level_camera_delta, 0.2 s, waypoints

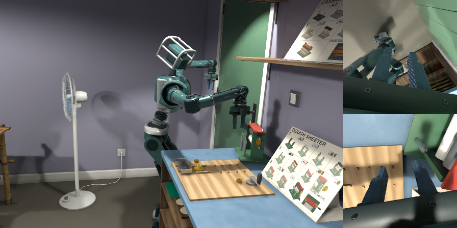R 405 423 1548, 1 100 -1, 93 -1 38, 42. L 342 312 2330, -1 100 0, 82 1 -57, 27. Base. Camera 630, 1 23 97, 100 -4 0

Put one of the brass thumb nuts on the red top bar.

R455516484501480501500 L500500500500500500500 B500500500
